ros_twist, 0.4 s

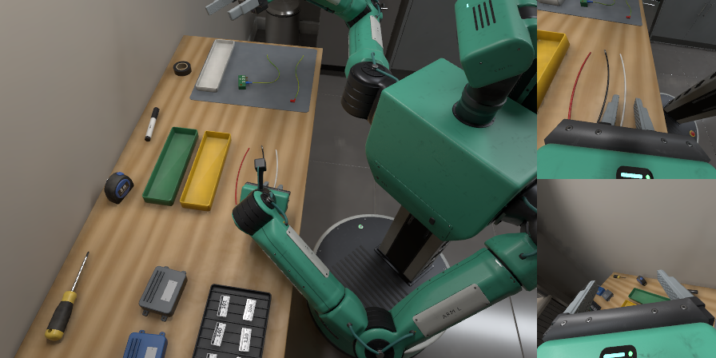R 302 -541 368, 98 4 -17, -1 -94 -33, 110. L 362 -251 33, -61 -49 -62, -63 78 0, 28. Camera 704 202 830, -35 -49 -80, -81 58 0

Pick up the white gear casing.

right_twist: {linear: {x: 0.000, y: 0.000, z: 0.000}, angular: {x: 0.00, y: 0.00, z: 0.00}}
right_gripper: {position: 0.110}
left_twist: {linear: {x: -0.001, y: 0.002, z: -0.024}, angular: {x: 0.00, y: 0.00, z: 0.00}}
left_gripper: {position: 0.028}
